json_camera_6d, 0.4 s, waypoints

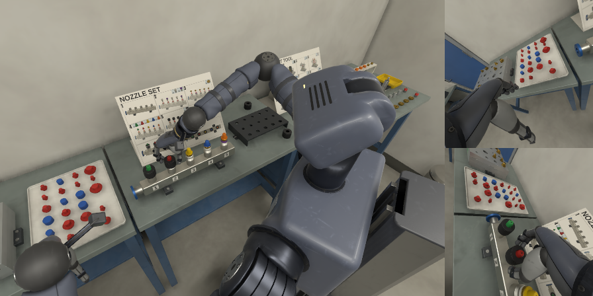R -192 44 859, 0 71 70, -98 -13 13, 49, tips 15 15 124, 24 78 125, 6 79 126, -10 41 64, -22 39 59. L -365 276 561, -1 71 70, 83 40 -40, 96, tips 15 12 123, 21 -106 124, 4 -106 125, -13 -107 122, -28 -104 102. Base. Camera 761, 1 -71 -70
{"right": {"position": [-0.192, 0.044, 0.859], "rotation": [-0.186, 0.691, -0.698, -0.982, -0.134, 0.129], "gripper": 0.049, "thumb": [0.015, 0.015, 0.124], "index": [0.024, 0.078, 0.125], "middle": [0.006, 0.079, 0.126], "ring": [-0.010, 0.041, 0.064], "little": [-0.022, 0.039, 0.059]}, "left": {"position": [-0.365, 0.276, 0.561], "rotation": [0.560, -0.577, 0.594, 0.828, 0.397, -0.395], "gripper": 0.096, "thumb": [0.015, 0.012, 0.123], "index": [0.021, -0.106, 0.124], "middle": [0.004, -0.106, 0.125], "ring": [-0.013, -0.107, 0.122], "little": [-0.028, -0.104, 0.102]}, "base": [0.000, 0.000, 0.000]}

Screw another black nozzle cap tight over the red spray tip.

{"right": {"position": [-0.194, 0.042, 0.859], "rotation": [0.409, 0.641, -0.650, -0.912, 0.284, -0.295], "gripper": 0.050, "thumb": [0.015, 0.015, 0.124], "index": [0.024, 0.078, 0.126], "middle": [0.006, 0.079, 0.125], "ring": [-0.010, 0.040, 0.066], "little": [-0.022, 0.039, 0.059]}, "left": {"position": [-0.366, 0.277, 0.562], "rotation": [0.560, -0.577, 0.595, 0.829, 0.397, -0.395], "gripper": 0.096, "thumb": [0.015, 0.012, 0.123], "index": [0.021, -0.106, 0.124], "middle": [0.004, -0.106, 0.125], "ring": [-0.013, -0.107, 0.122], "little": [-0.028, -0.104, 0.102]}, "base": [0.000, 0.000, -0.001]}
